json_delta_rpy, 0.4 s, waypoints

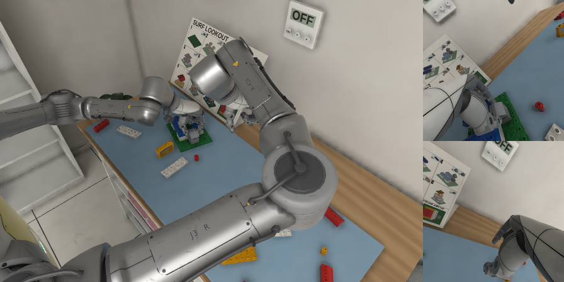R 692 -119 1015, 0 0 -100, 91 -42 0, 28, tips 14 20 134, 16 81 135, 7 47 80, -11 43 71. L 683 80 865, 1 1 -100, -94 35 0, 14, tips 15 -30 134, 18 -71 135, 7 -49 67, -11 -47 60. Base. Camera 182 -453 1585, 51 46 -73, 66 -75 0

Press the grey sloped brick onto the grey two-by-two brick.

{"right": {"position": {"x": 0.2, "y": 0.0, "z": -0.3}, "rotation": {"roll": 0.1, "pitch": 0.1, "yaw": 0.0}, "thumb": {"thumb_x": -0.3, "thumb_y": -0.1, "thumb_z": 0.4}, "index": {"index_x": -0.1, "index_y": -0.2, "index_z": 0.0}, "middle": {"middle_x": -0.1, "middle_y": 0.1, "middle_z": 0.2}, "ring": {"ring_x": 0.0, "ring_y": 0.0, "ring_z": 0.1}}, "left": {"position": {"x": 0.3, "y": 0.6, "z": -4.7}, "rotation": {"roll": 0.2, "pitch": -0.1, "yaw": 0.2}, "grip": 0.01, "thumb": {"thumb_x": 7.4, "thumb_y": -30.4, "thumb_z": -10.9}, "index": {"index_x": 3.4, "index_y": 28.9, "index_z": -11.9}, "middle": {"middle_x": 0.0, "middle_y": 1.5, "middle_z": 1.3}, "ring": {"ring_x": 0.0, "ring_y": 0.4, "ring_z": 0.4}}, "base": {"forward": 0.0, "left": -0.4, "turn_left": 0.0}}
